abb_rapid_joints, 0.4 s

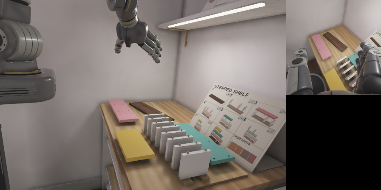R joints 39 -1 4 134 45 78 -58, 490 -17 419, 52 66 -55, 78 -63 -2, 152, tips 0 -92 176, 30 90 178, 0 90 178, -30 90 178. Torso joints 860. Base. Camera 172 -709 419, 44 86 -25, 89 -44 6
MoveAbsJ [38.6,-0.5,3.7,134.1,44.7,77.7,-57.9], vmax, fine, tool0;
g_MoveTo 152.3;
Set_thumb [0.0,-92.4,176.0];
Set_index [30.3,90.2,178.2];
Set_middle [0.0,90.2,178.2];
Set_ring [-30.3,90.2,178.2];
Set_torso [859.6];
Set_base [0.0,0.0,0.0];

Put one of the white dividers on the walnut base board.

MoveAbsJ [38.7,-0.2,3.6,134.0,44.7,77.7,-58.0], vmax, fine, tool0;
Set_index [30.3,90.1,178.2];
Set_middle [0.0,90.1,178.2];
Set_ring [-30.3,90.1,178.2];
Set_base [21.3,0.4,2.4];
